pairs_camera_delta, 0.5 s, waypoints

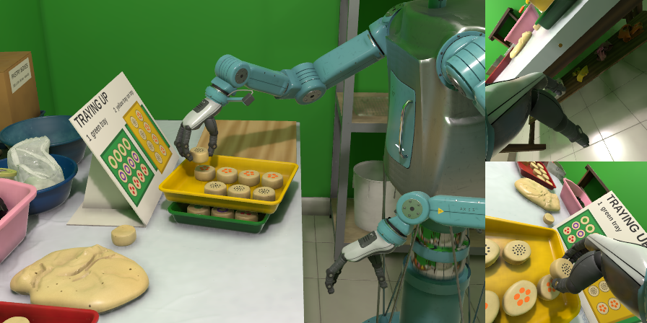R -109 -20 1462, 1 92 39, -89 18 -41, 40, tips 15 18 124, 21 73 125, 4 73 125. L 252 271 1286, 1 92 39, 100 -3 3, 96, tips 15 12 123, 21 -106 124, 4 -106 125. Base. Camera 1449, -1 -92 -39

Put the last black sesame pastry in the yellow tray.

R: position x=-14 y=+37 z=-58 rotation rx=+0.0 ry=-1.8 rz=-0.8 grip=-15 thumb thumb_x=+0 thumb_y=+8 thumb_z=-1 index index_x=+0 index_y=-4 index_z=-1 middle middle_x=+0 middle_y=-4 middle_z=-1 | L: position x=+0 y=+0 z=+0 rotation rx=+0.1 ry=+0.0 rz=+0.0 | base forward=+0 left=+0 turn_left=+0.0
